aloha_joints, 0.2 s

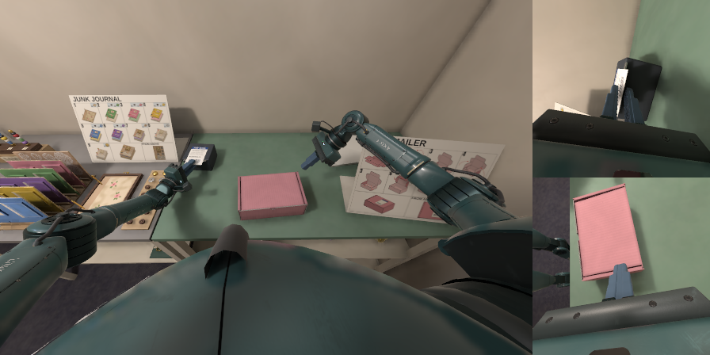R joints 45 43 -44 76 -90 79 -70, 524 -223 157, 3 58 -81, 100 -5 0, 0. L joints 53 24 -103 32 -114 -40 -68, 684 218 76, 87 -47 -11, -11 3 -99, 12. Torso joints 504. Base. Head -9 50. Camera 105 -12 627, 63 -10 -77, -16 -99 0
[0.933, 0.415, -1.794, 0.558, -1.994, -0.697, -1.181, 0.11, 0.790, 0.744, -0.769, 1.326, -1.565, 1.386, -1.229, 0.00, 0.504, 0.000, 0.000, 0.000, -0.159, 0.877]

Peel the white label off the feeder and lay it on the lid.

[0.932, 0.411, -1.796, 0.550, -1.996, -0.698, -1.176, 0.00, 0.791, 0.742, -0.770, 1.322, -1.566, 1.387, -1.230, 0.00, 0.504, 0.000, 0.000, 0.000, -0.160, 0.877]
